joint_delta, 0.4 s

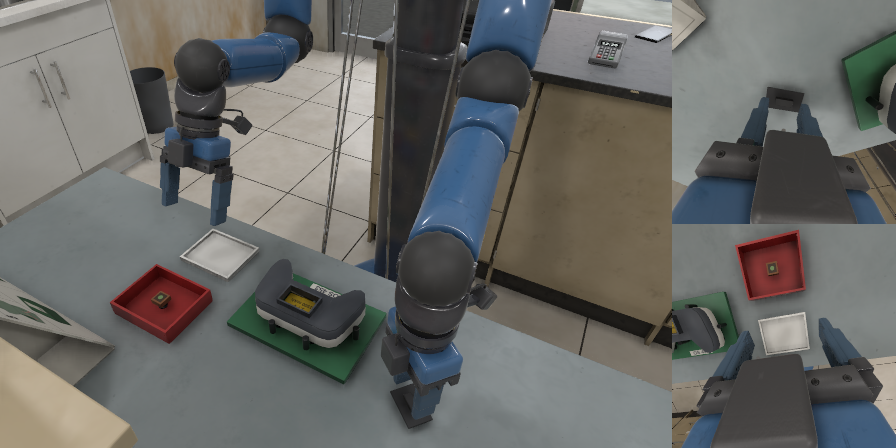R joints -11 1 107 -4 -89 11, 506 -144 987, 34 0 -94, 0 -100 0, 94. L joints 8 27 59 0 -86 -48, 586 286 904, 0 0 -100, -64 -77 0, 42. Torso joints 831. Base. Camera 934 371 1472, -67 -38 -64, -50 87 0

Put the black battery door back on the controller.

L500509447500543500500
